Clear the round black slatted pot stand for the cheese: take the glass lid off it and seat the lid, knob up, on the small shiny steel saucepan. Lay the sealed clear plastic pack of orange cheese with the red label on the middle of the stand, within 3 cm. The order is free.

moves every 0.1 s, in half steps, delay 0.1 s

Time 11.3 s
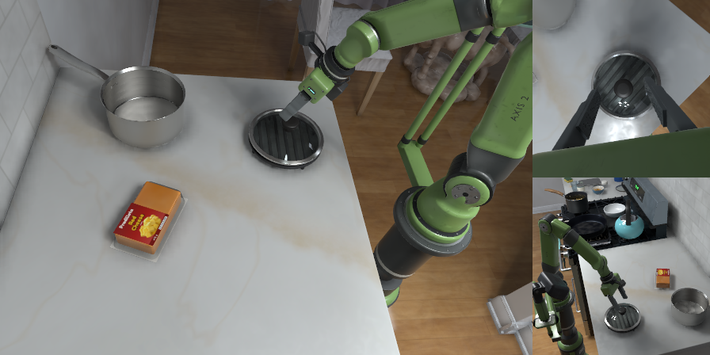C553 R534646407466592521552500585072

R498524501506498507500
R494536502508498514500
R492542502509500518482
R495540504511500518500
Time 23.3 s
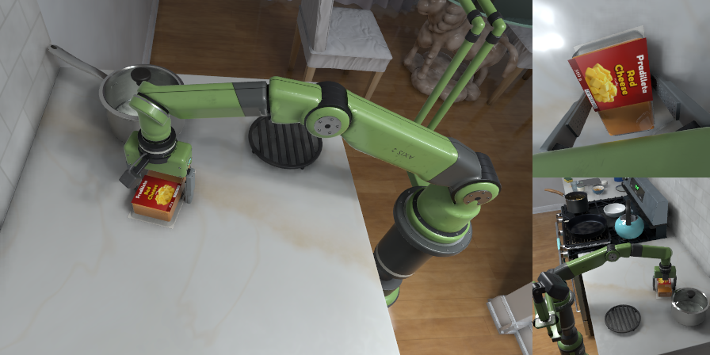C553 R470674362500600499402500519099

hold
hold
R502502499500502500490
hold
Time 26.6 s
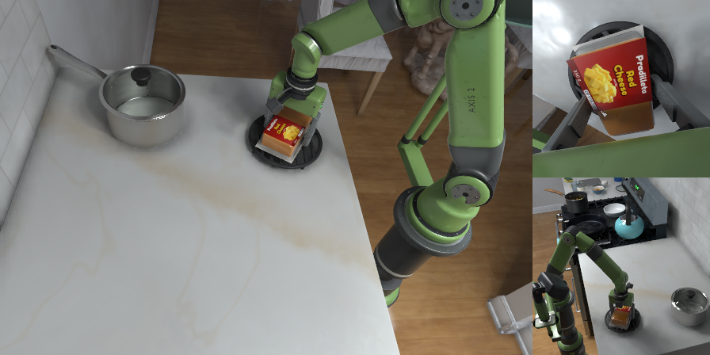C553 R535668406500600500410500543092

R500512500
R500506500
R500502500
hold
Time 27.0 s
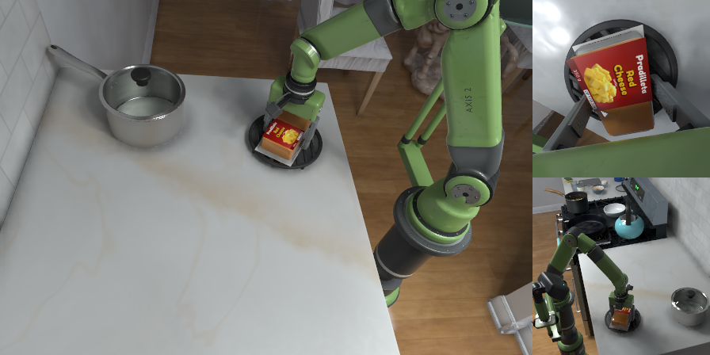C553 R535669406500600500410500543092

hold
R500498500
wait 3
R500500500500500500510
R500500500500500500507
hold
hold
R500496500500500500503
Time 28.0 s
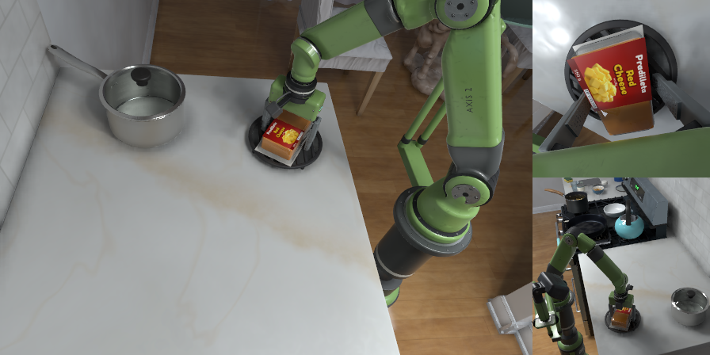C553 R535669406500600500410500543099

R500478500
R500454500
R500432500
R500420500
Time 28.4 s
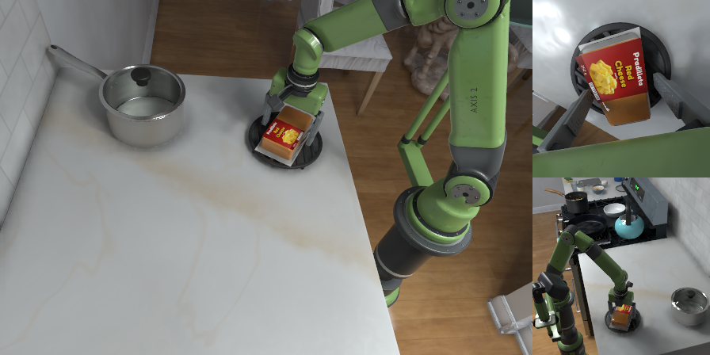C553 R535660406500600500410500543104

R500422500
R500432500
R500446500
R500464500
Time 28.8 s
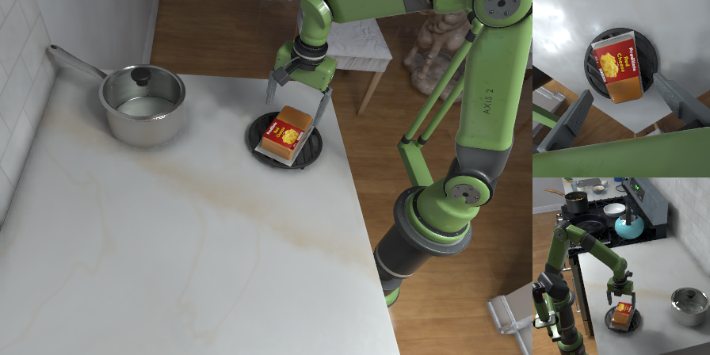C553 R535646406500600500410500543104

R500482500
hold
hold
hold
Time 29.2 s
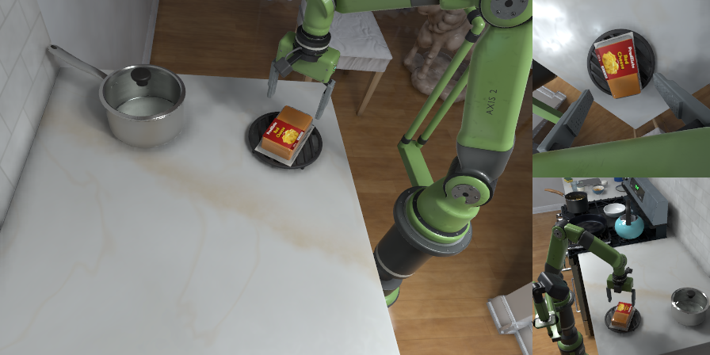C553 R535643406500600500410500543104

hold
hold
hold
hold
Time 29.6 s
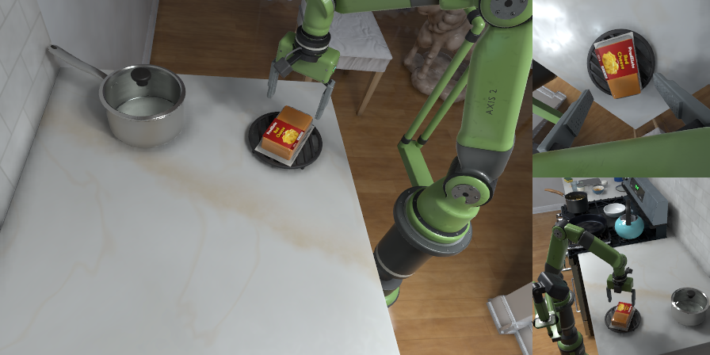C553 R535643406500600500410500543104

hold
hold
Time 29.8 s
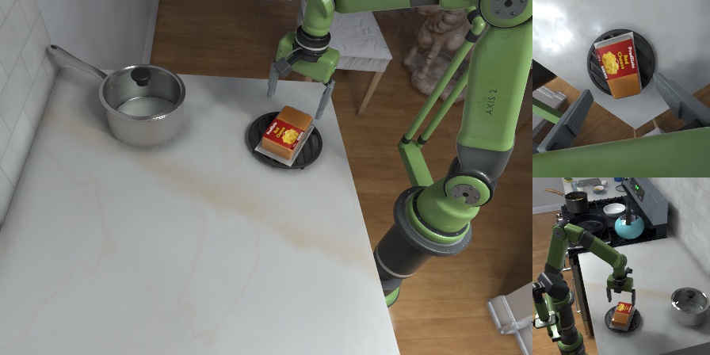C553 R535643406500600500410500543104

hold
hold
hold
hold
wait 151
done
